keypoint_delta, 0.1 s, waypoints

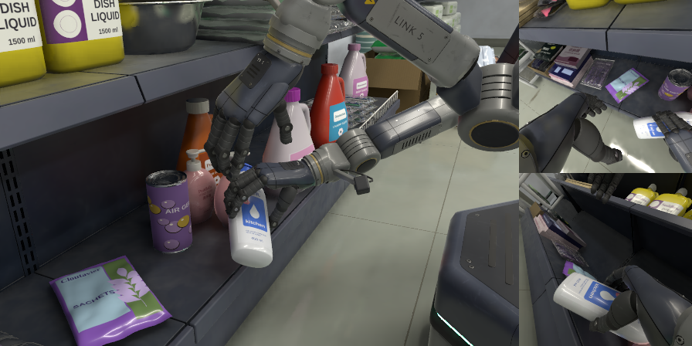R -27 379 743, -60 79 -13, -74 -61 -30, 65, tips 14 3 126, 20 82 126, 4 83 125, -12 83 121, -27 89 109. L -11 199 596, 11 93 34, 89 -25 39, 80, tips 15 1 124, 21 -95 126, 4 -95 125, -12 -95 122, -28 -95 107. Camera 487, -1 37 93, 100 2 0

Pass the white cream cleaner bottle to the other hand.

R519497496473485511511504492t500528499i500483498m500493499r499496500l500500500 L501508520517491500503498518t500501500i500500500m500500500r500500500l500500500
